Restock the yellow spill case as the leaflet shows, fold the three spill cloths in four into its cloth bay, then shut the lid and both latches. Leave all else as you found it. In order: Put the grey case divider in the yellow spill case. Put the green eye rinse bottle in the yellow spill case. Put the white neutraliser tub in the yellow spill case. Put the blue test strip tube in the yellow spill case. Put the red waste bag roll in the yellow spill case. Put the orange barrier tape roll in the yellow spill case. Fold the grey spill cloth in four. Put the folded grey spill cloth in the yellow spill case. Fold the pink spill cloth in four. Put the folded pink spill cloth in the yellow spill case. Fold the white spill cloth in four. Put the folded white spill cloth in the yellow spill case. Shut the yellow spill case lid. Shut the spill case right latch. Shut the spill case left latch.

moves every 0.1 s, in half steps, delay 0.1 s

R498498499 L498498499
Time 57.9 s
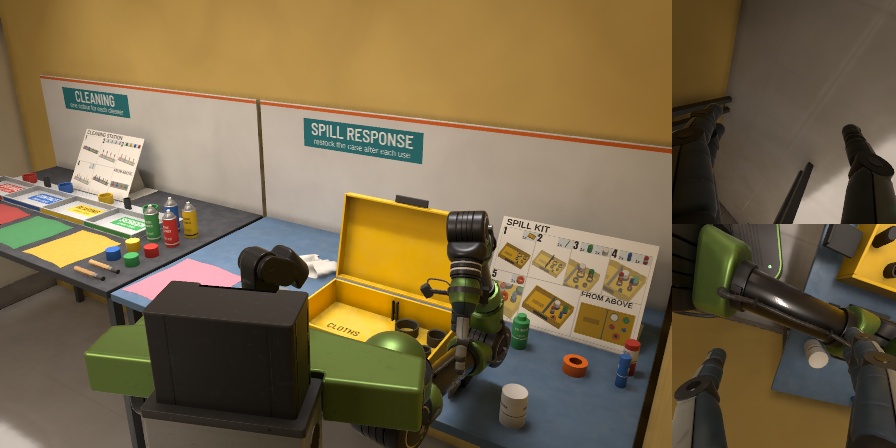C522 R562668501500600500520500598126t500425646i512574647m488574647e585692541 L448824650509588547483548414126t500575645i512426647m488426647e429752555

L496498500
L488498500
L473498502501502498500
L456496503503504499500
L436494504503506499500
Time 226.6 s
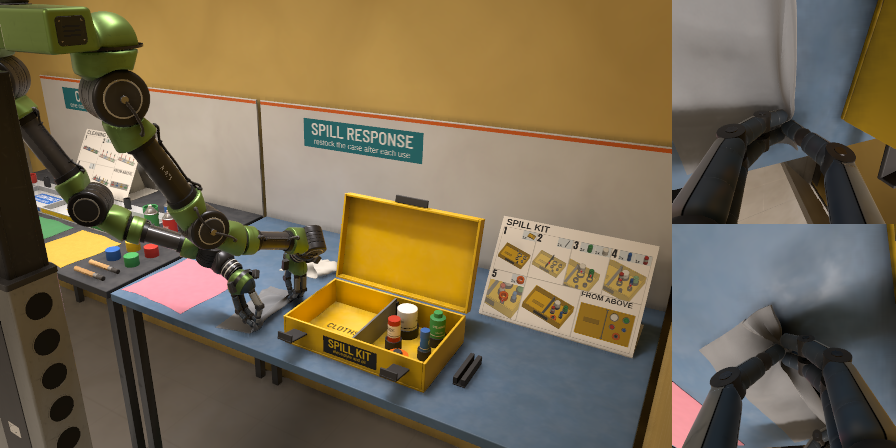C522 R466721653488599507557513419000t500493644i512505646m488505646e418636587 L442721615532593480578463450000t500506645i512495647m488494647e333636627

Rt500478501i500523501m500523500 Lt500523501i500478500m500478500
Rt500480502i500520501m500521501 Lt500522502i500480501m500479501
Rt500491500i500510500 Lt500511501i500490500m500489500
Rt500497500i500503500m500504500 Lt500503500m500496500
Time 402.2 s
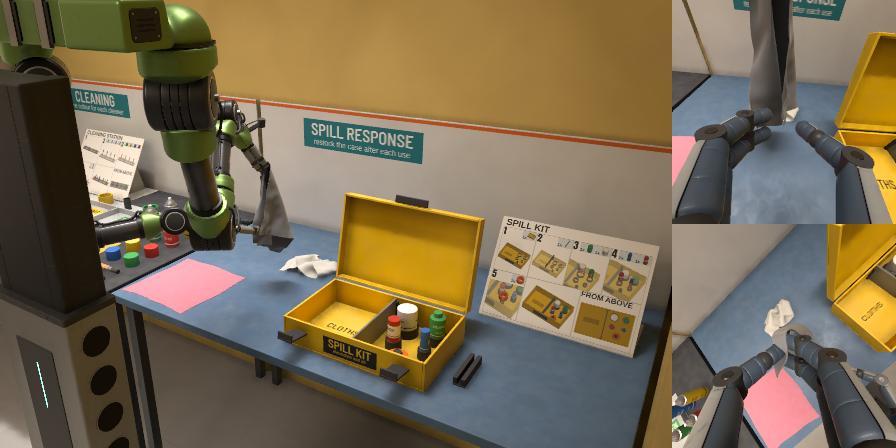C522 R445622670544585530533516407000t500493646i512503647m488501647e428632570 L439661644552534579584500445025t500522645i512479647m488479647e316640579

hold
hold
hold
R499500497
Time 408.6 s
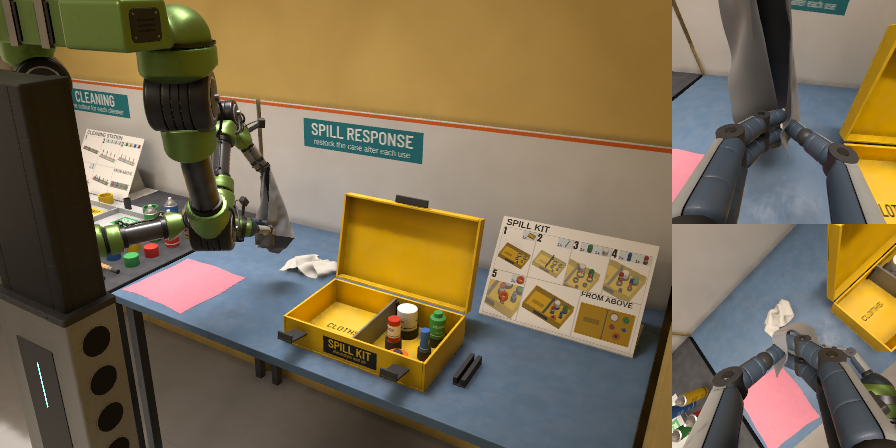C522 R445622670544585530533516407000t500493646i512503647m488501647e428632569 L449666655551535578584500445000t500509646i512495647m488495647e328642583

Lt500494499i500505499
Lt500493497i500506497m500507497
Lt500485492i500513494m500514493
Lt500478488i500519491m500520490
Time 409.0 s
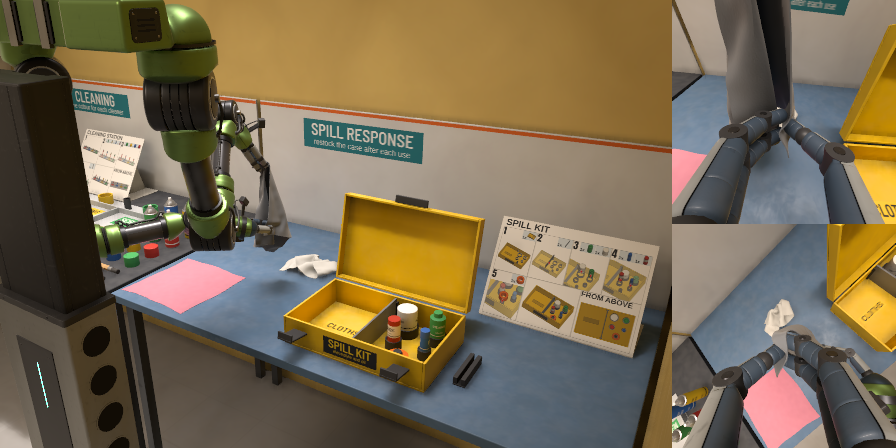C522 R445622670544585530533516407000t500493646i512503647m488501647e428632569 L449666655551535578584500445000t500508647i512495648m488496648e328642583

Lt500477487i500520490m500520489
hold
hold
hold
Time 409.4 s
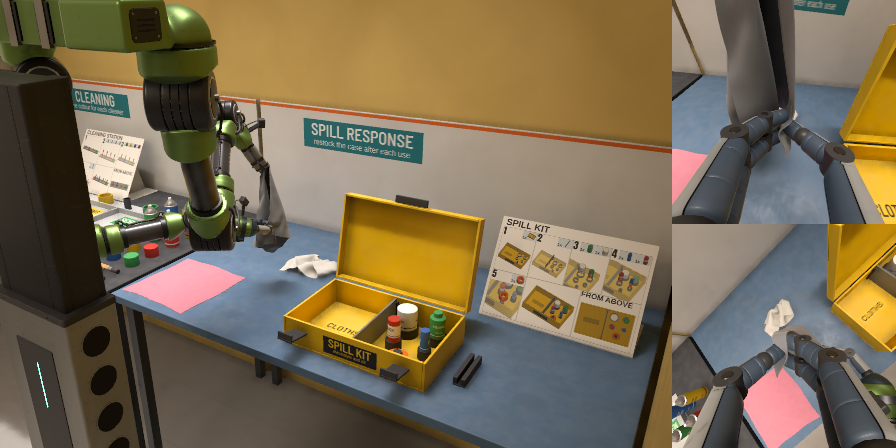C522 R445622670544585530533516407000t500493646i512503647m488501647e428632569 L449666655552535578584500445000t500506646i512497647m488497647e328642583

hold
hold
hold
hold
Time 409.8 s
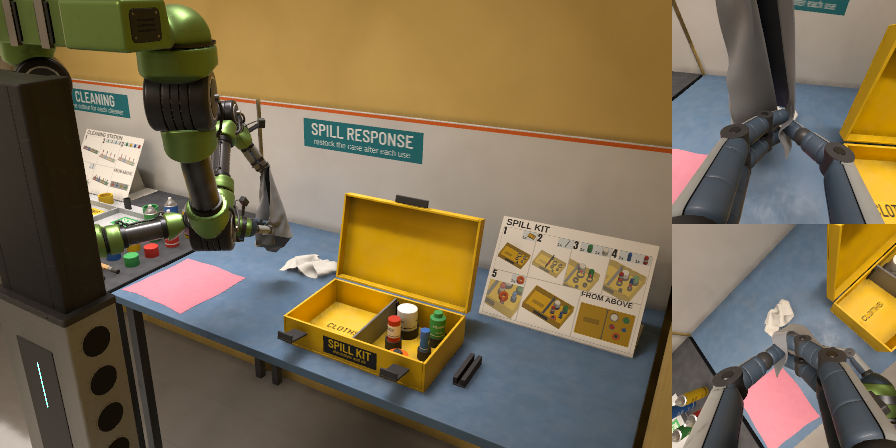C522 R445622670544585530533516407000t500493646i512503647m488501647e428632569 L449666655552535578584500445000t500506646i512497647m488497647e328642583

hold
hold
hold
hold
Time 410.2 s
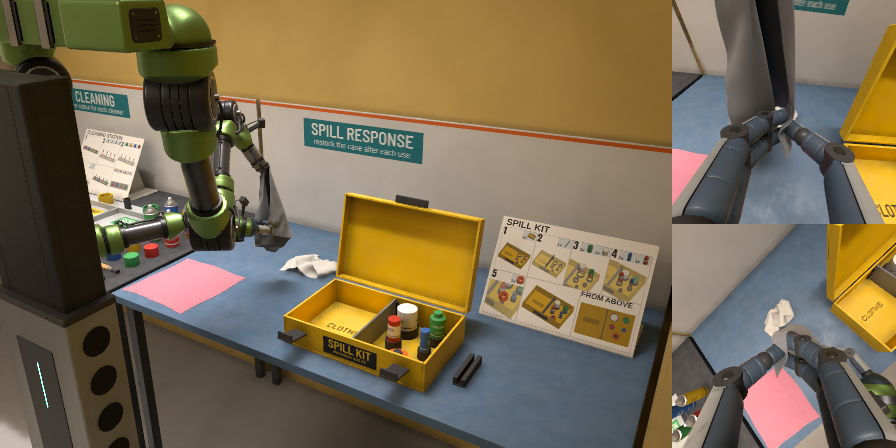C522 R445622670544585530533516407000t500493646i512503647m488501647e428632569 L449666655552535578584500445000t500506646i512497647m488497647e328642583

hold
hold
hold
hold
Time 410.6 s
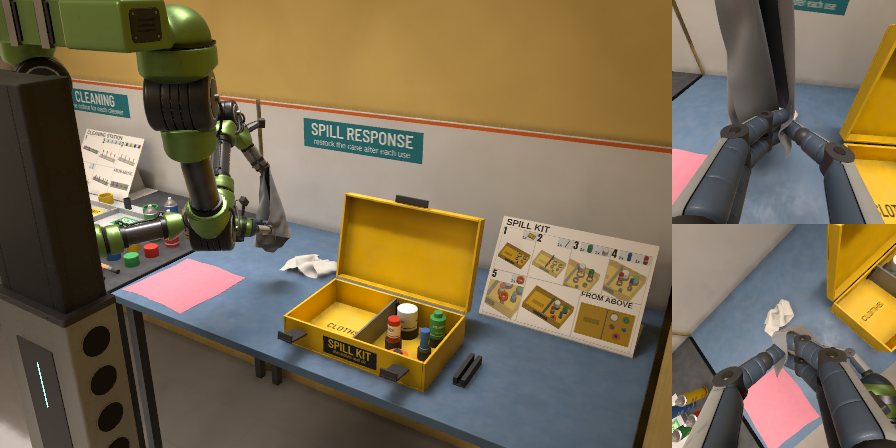C522 R445622670544585530533516407000t500493646i512503647m488501647e428632569 L449666655552535578584500445000t500506646i512497647m488497647e328642583

R502500494501498498500 L497498498503500502500
R502502489500492496500 L494498498504502505500
R506504483501484491500 L486496500507504511500
R509508475500476488500 L480494502510508518500
R514510466501468484500 L473490502513510525500
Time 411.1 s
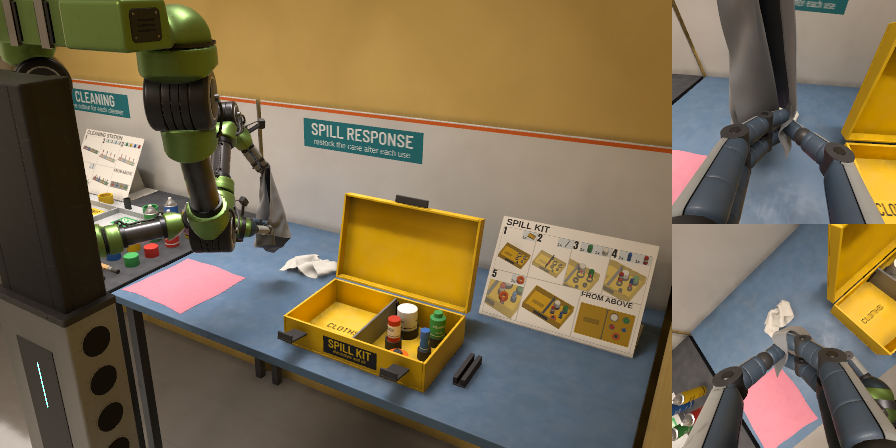C522 R446623669545583533538515409000t500493646i512503647m488501647e428633566 L447666655551535579583504444000t500506646i512497647m488497647e327642582

R518514460500462481500 L467490503517512530500
R521516456499458478500 L465488504519514531500
R519518455499456476500 L464490505519514531500
R519518455499454476500 L464488505517514532500
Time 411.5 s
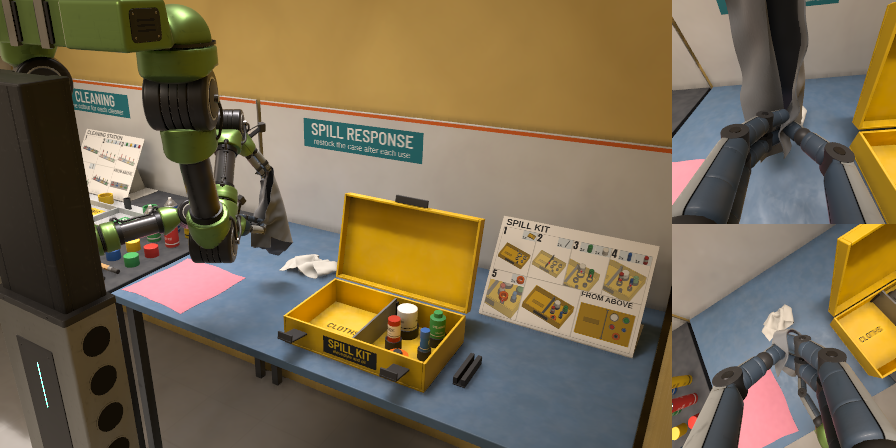C522 R449625664546579541556511418000t500493646i512502647m488501647e430637557 L443664656551535578577521440000t500506646i512497647m488498647e325641580

R518516457501454477500 L465488506519514533500
R519516458499456478500 L464488505519514533500
R518516457498456477500 L464490505519514533500
R516518456497458475500 L465488504519512531500
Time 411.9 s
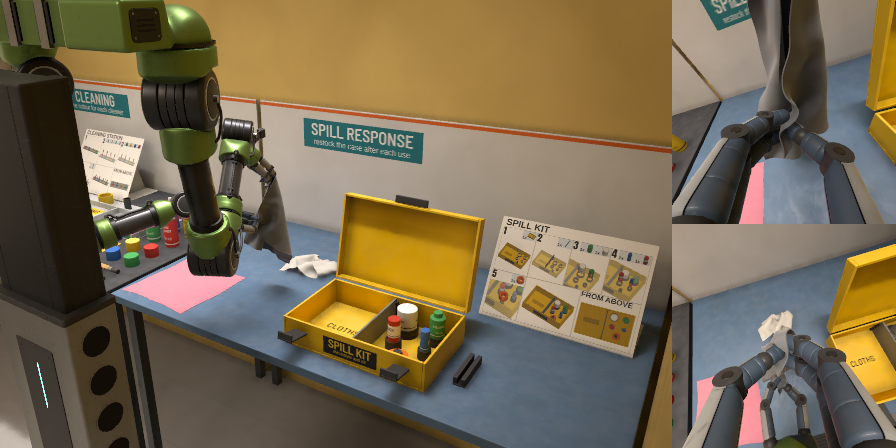C522 R452628657544573552575502434000t500493646i512502647m488501647e432640548 L437663657551536578567539437000t500506645i512497647m488498647e324641579

R514518455497460472500 L464488501519512531500
R512522455496462469500 L466486498517512530500
R507522455494466465500 L465486495518512528500
R504526455490468463500 L467484493518512528500
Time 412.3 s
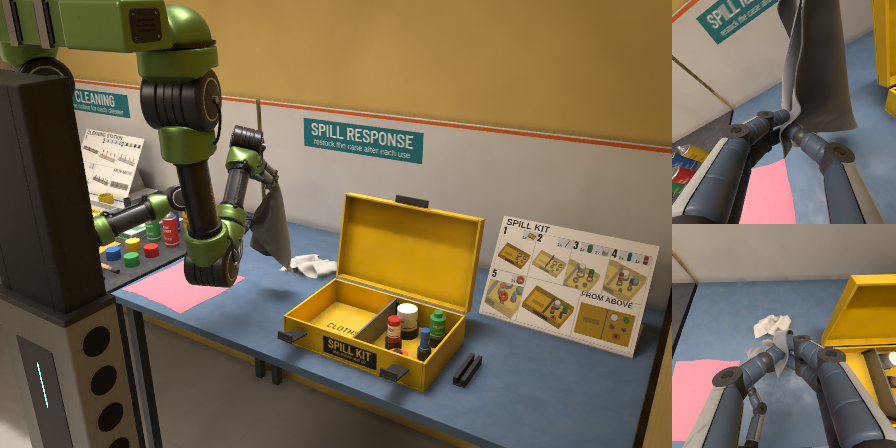C522 R454631651542568560587489452000t500493645i512502647m488501647e431641539 L432661658551537578555555437000t500506645i512498647m488497647e322641577

R502526456490470460500 L467484493518512528500
R503526454490472460500 L468484491516512527500
R503528454490472460500 L468484491516512527500
R503526454490472460500 L468484491516512527500
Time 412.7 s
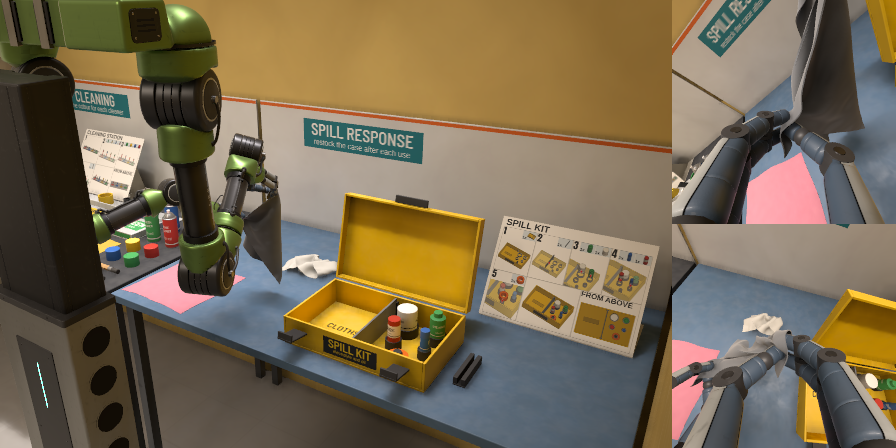C522 R455635645546562564589468467000t500493645i512501647m488501647e430642531 L427659657551537578542568440000t500506645i512498647m488497647e321640576

R503526454491472459500 L466486490517512525500
R501528453491472459500 L466486490517512525500
R501526453491472459500 L466486490519512526500
R500526455488472459500 L468484491518512528500
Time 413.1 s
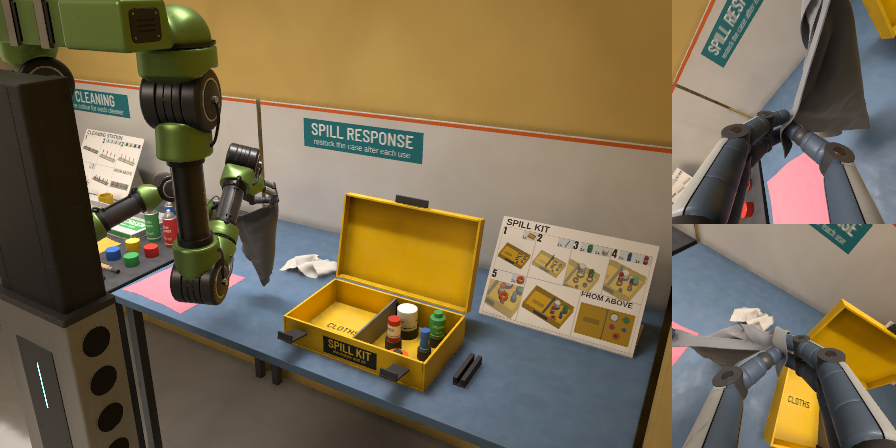C522 R455639638548554569583448483000t500493645i512501647m488501647e428642522 L422657655551537578528578444000t500506645i512498647m488497647e318640575

R502526456488472459500 L469484490518512528500
R502526456488474459500 L469486490516512527500
R502526456486474458500 L470490488516510524500
R501526458486476458500 L471492486516510524500
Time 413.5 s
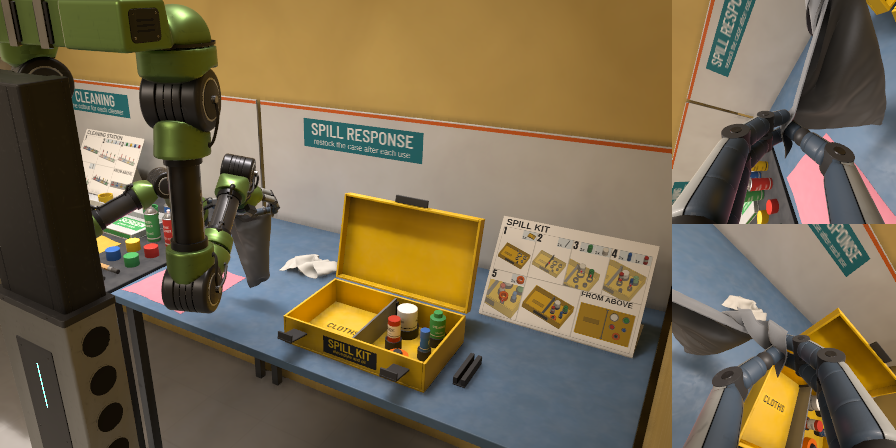C522 R456643631549548573571430498000t500493645i512501647m488501647e426641513 L417655654551538578512586450000t500506645i512498647m488497647e316639574

R500526460484478457500 L474492486516510524500
R497526460482480458500 L476494485516510524500
R497524460482480458500 L477494483514510523500
R496524462482480458500 L477496483515510521500
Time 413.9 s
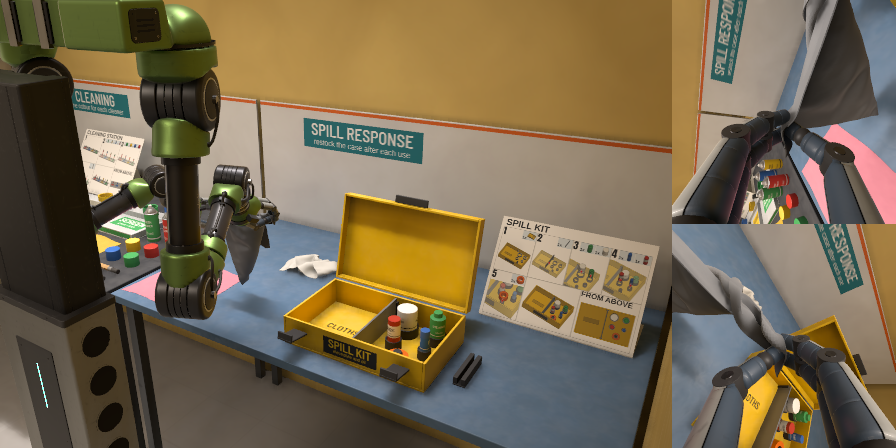C522 R456647625550543575553416512000t500493645i512501647m488502647e426640506 L413654652550538578498590457000t500506645i512498647m488497647e314638573

R497524463482480458500 L477496483515510521500
R496524465482480460500 L478496486513510520500
R497520467485482464500 L480496487512508519500
R498516473488486474500 L483496489509506515500
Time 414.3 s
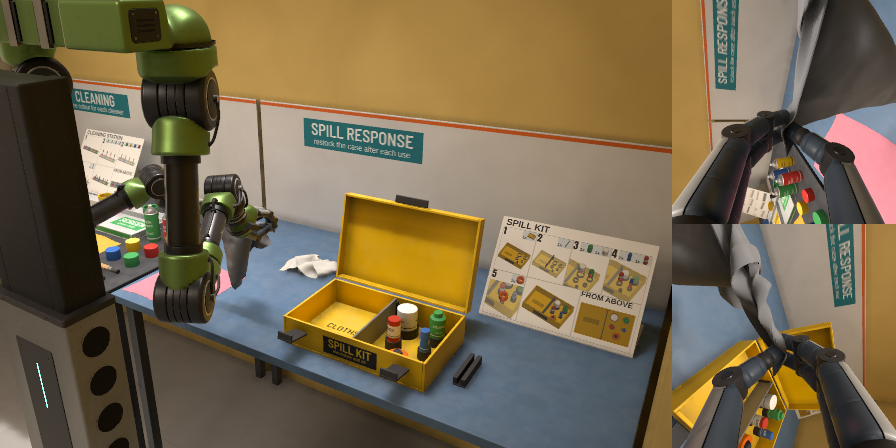C522 R455651620551539577532409525000t500493645i512501647m488502647e427638499 L410653650551537578486592465000t500506645i512498647m488498647e311638573

R500510481491492480500 L488498493507504511500
R500506488
hold
R502502497499500497500
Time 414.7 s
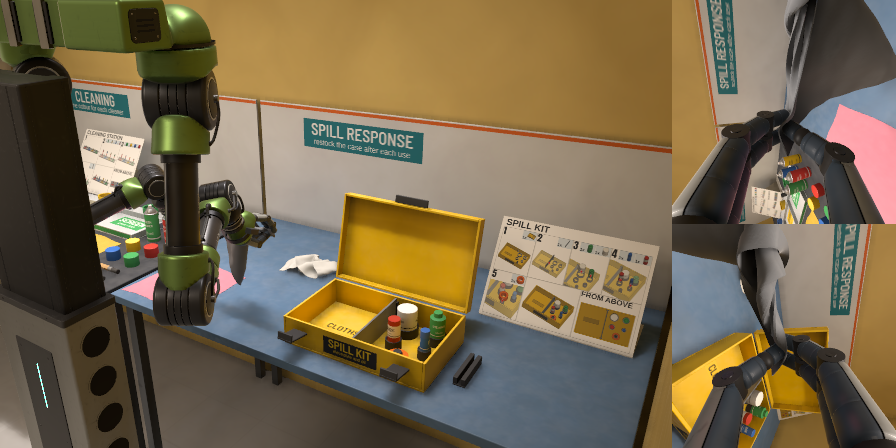C522 R455653617551537577521407531000t500493645i512501647m488502647e428637496 L409653648550538578480593468000t500506645i512498647m488498647e310637574

hold
hold
hold
hold
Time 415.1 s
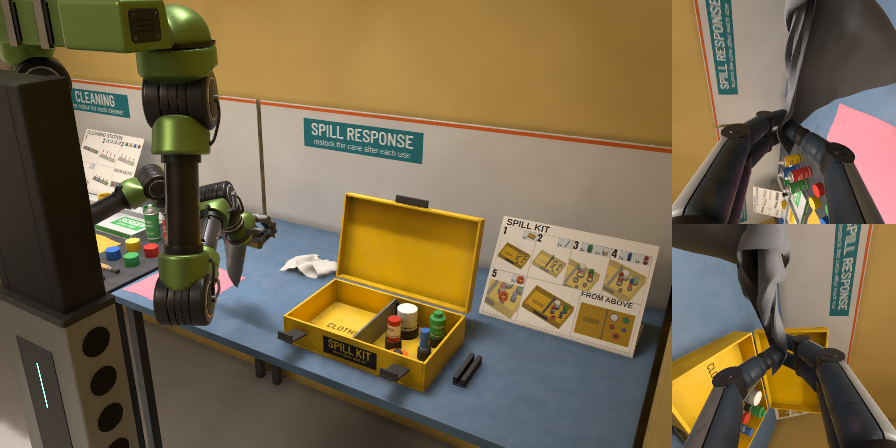C522 R455653617551537578520407531000t500493645i512501647m488502647e428637496 L409653648550538578479593468000t500506645i512497647m488498647e310637573

R502498497
hold
hold
hold
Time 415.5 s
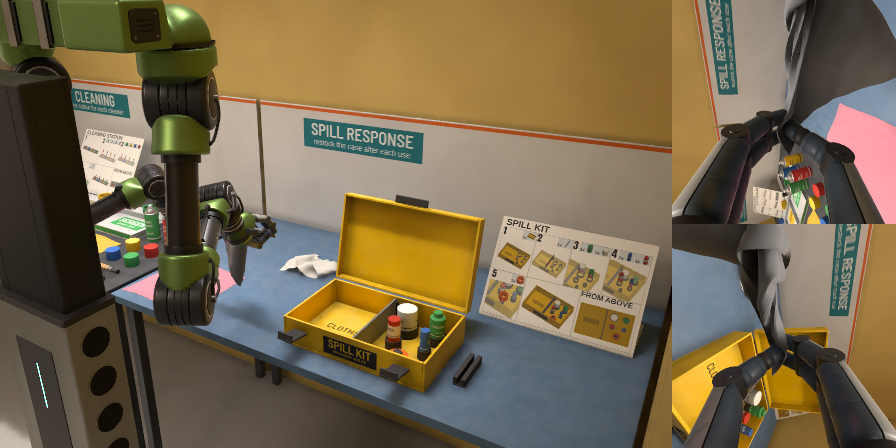C522 R455653617551537578520407531000t500493645i512501647m488502647e428637496 L409653648550538578479593468000t500506645i512497647m488498647e310637573

hold
hold
hold
hold
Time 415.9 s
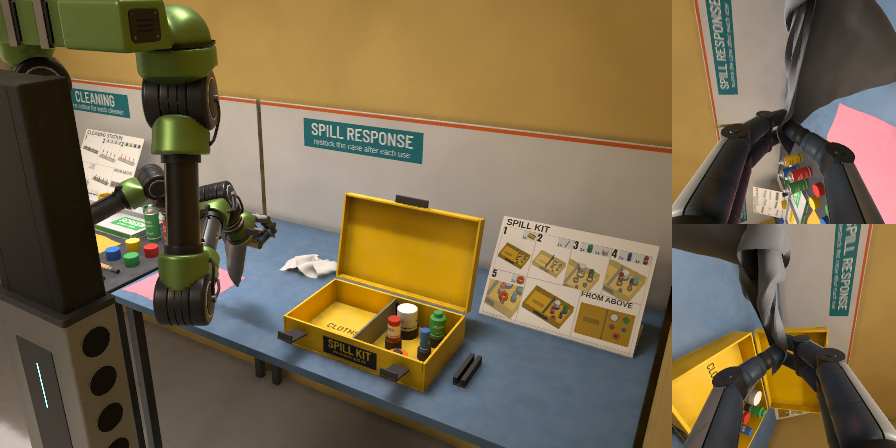C522 R455653617551537578520407531000t500493645i512501647m488502647e428637496 L409653648551538578479593468000t500506645i512497647m488498647e310637573

hold
hold
hold
hold
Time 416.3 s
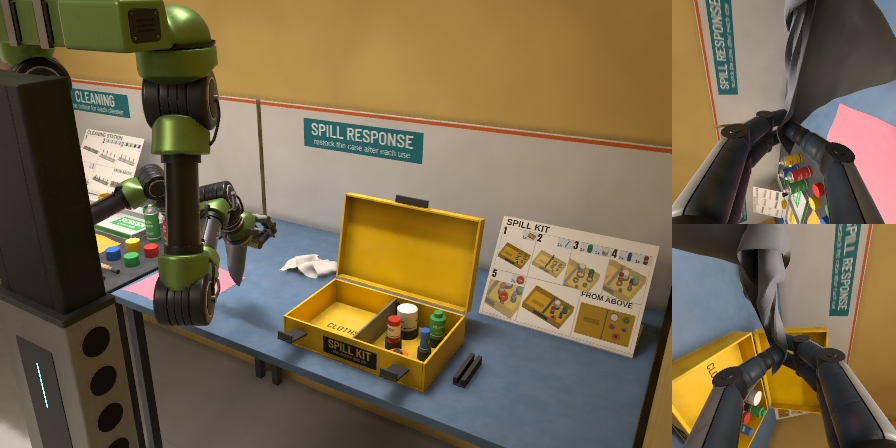C522 R455653617551537578520407531000t500493645i512501647m488502647e428637496 L409653648551538578479593468000t500506645i512497647m488498647e310637573

hold
hold
R501500498502502504500 L499496502501500498500
R501500498505504508500 L505492503501502498500
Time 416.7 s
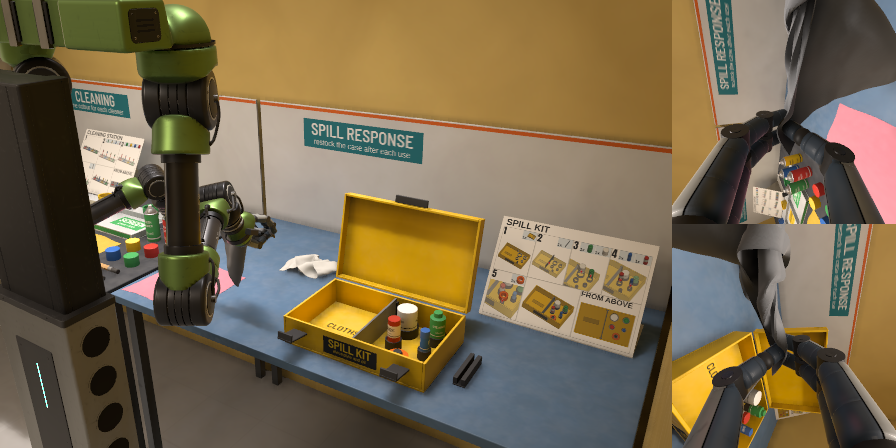C522 R455653617551537578520407531000t500493645i512501647m488502647e428637496 L409653648551538578479593468000t500506645i512497647m488498647e310637573

R500500500509506515500 L513484506504504498500
R499502502514508523500 L522476507505506496500
R499502502520510532500 L530468509505508496500
R496502502524512537500 L536462511506512494500
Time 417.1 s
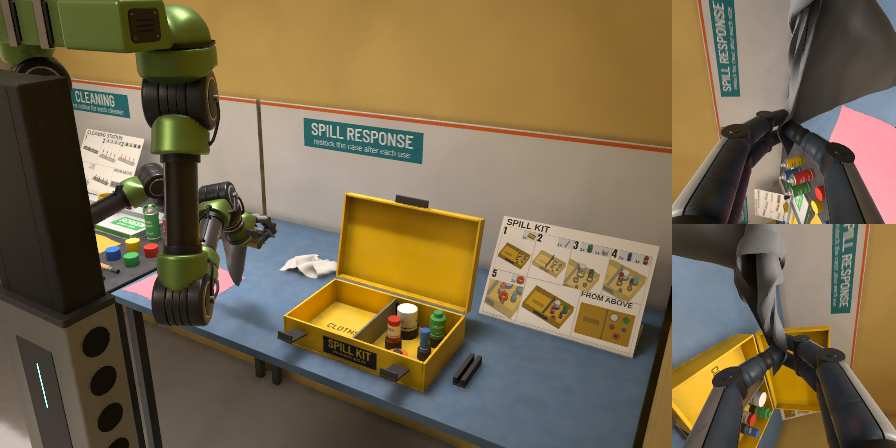C522 R455653618551537578528408526000t500493645i512501647m488501647e427637495 L411651649553536577480593471000t500506645i512497647m488498647e312638574

R495502504527512540500 L539458510506512494500
R494504506528512541500 L541456509509514494500
R494504506528512541500 L541456509509514494500
R494504506527512540500 L543458511509514494500
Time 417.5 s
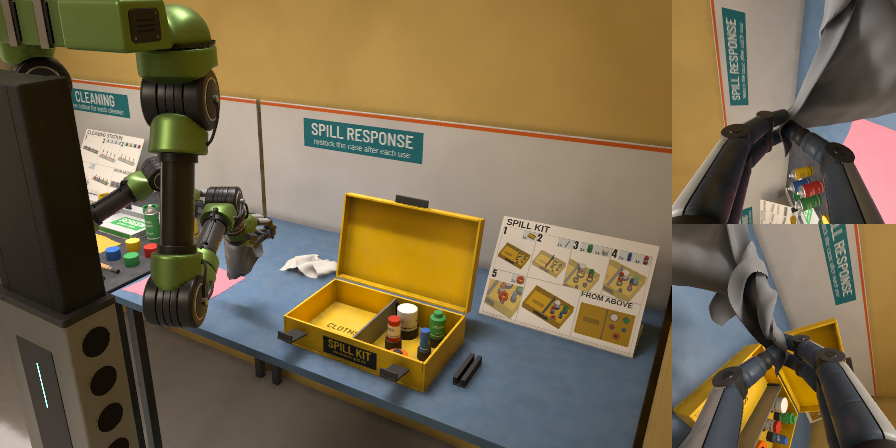C522 R454654618548537580548413511000t500493645i512501647m488501647e423635492 L417644651559532575481595475000t500506645i512497647m488498647e317640576

R494504506525512542500 L543460511506514494500
R494504506525512542500 L542460512506514494500
R494506506524510544500 L544462513506516494500
R496506507524510544500 L545464514507518493500
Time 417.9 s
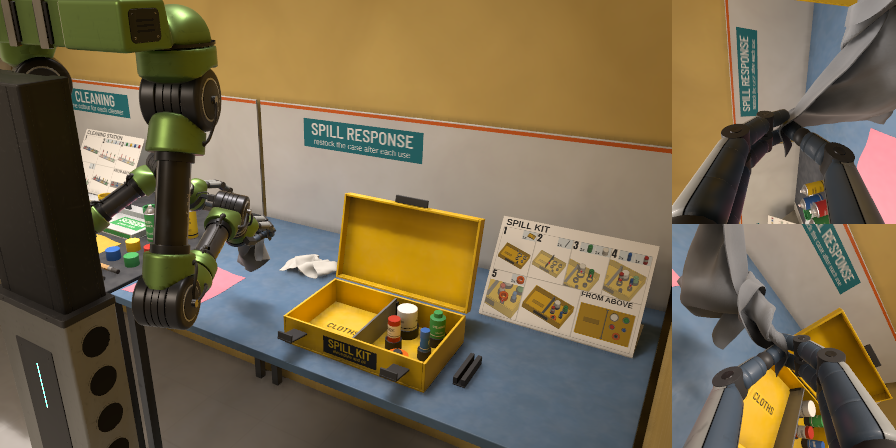C522 R453655620545536582567425496000t500493645i512501647m488501647e420634490 L424638653565527571482596480000t500506645i512497647m488498647e322641579

R495506508523508545500 L547468515504520493500
R495504508523508545500 L549468517504520493500
R496504510522508544500 L549468517504522493500
R496506510522508544500 L549470517504522493500
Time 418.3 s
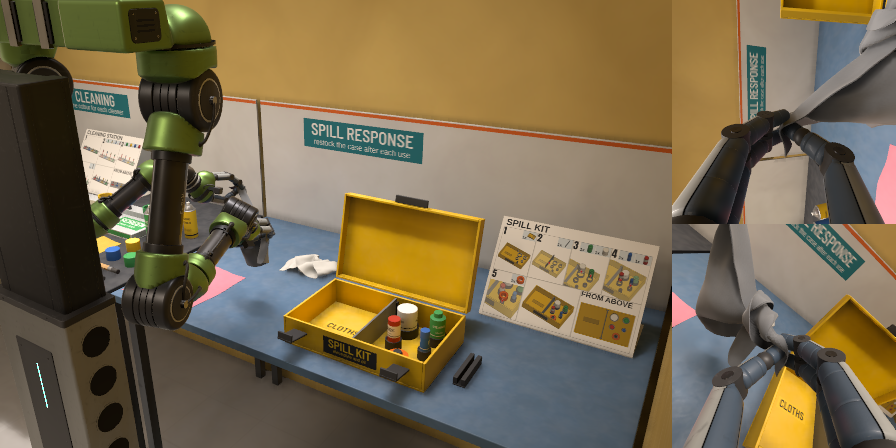C522 R452656621540537584582445485000t500493645i512502647m488501647e416634490 L432633655573523564483597484000t500506645i512498647m488498647e329642582

R496504510522508544500 L549470517506522494500
R496506510522508544500 L550470518506522494500
R495504508521508546500 L550470518506522494500
R495506508522508544500 L549470517504522493500
